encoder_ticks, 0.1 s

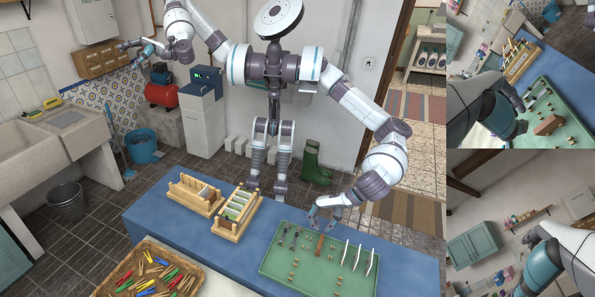R joints 24 137 -3 137 -130 107 -1, 473 -580 668, 68 -67 -30, -55 -73 39, 119, tips 21 -14 152, 30 130 154, 6 130 155. L joints 66 53 -47 85 102 -72 -90, 744 323 144, 34 -7 -94, 18 98 -1, 14, tips 21 -41 153, 30 -75 154, 6 -75 154. Torso joints 528. Base. Camera 1494 212 1024, -76 -28 -58, -31 95 -5
2325,3611,2008,3608,564,3269,2039,119,21,-14,152,30,130,154,6,130,155,2800,2656,1509,3015,3204,1226,1030,14,21,-41,153,30,-75,154,6,-75,154,528,0,0,2048

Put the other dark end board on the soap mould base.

2327,3611,2008,3608,564,3269,2038,119,21,-14,152,30,130,154,6,130,155,2788,2654,1492,2998,3200,1249,1007,14,21,-40,153,30,-75,154,6,-76,154,528,0,0,2048
